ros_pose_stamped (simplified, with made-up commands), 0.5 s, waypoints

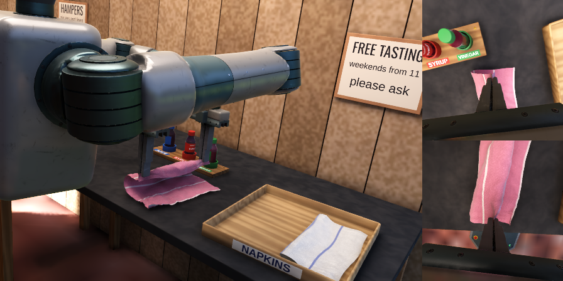R 380 124 89, 0 0 -100, 11 -99 0, 2. L 618 149 90, 0 0 -100, 11 -99 0, 2. Base. Camera -173 -738 501, 65 71 -28, 76 -64 12
right_pose: {position: {x: 0.3797, y: 0.1238, z: 0.0895}, orientation: {x: -0.999, y: -0.054, z: -0.001, w: 0.001}}
right_gripper: {position: 0.0021}
left_pose: {position: {x: 0.6176, y: 0.1490, z: 0.0904}, orientation: {x: 0.998, y: 0.056, z: -0.001, w: 0.001}}
left_gripper: {position: 0.0020}
base: {forward: 0.0000, left: 0.0000, turn_left: 0.000}

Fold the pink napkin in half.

right_pose: {position: {x: 0.3865, y: 0.0714, z: 0.0273}, orientation: {x: -0.999, y: -0.052, z: 0.000, w: -0.001}}
right_gripper: {position: 0.0036}
left_pose: {position: {x: 0.6247, y: 0.0951, z: 0.0280}, orientation: {x: 0.999, y: 0.054, z: 0.002, w: 0.003}}
left_gripper: {position: 0.0000}
base: {forward: 0.0000, left: 0.0001, turn_left: 0.001}
